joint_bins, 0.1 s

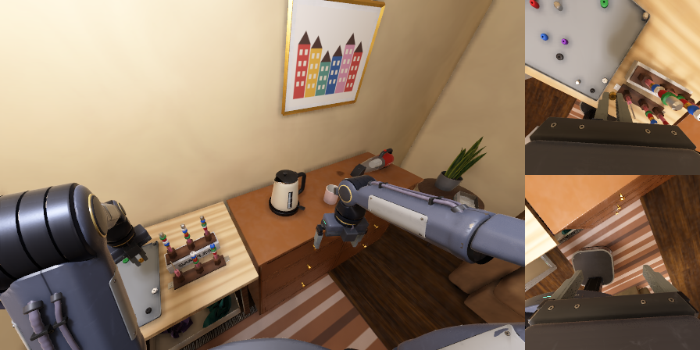R joints 7 4 11 112 -23 67 14, 364 -253 1063, 0 -1 -100, 0 -100 1, 110. L joints -29 27 -67 106 10 52 11, 387 392 983, 0 0 -100, 78 -63 0, 12. Torso joints 533. Base. Camera 59 -5 1568, 80 -4 -60, -5 -100 0

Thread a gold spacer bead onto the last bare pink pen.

128 128 128 128 128 128 128 255 113 128 128 133 124 128 131 0 128 128 128 128
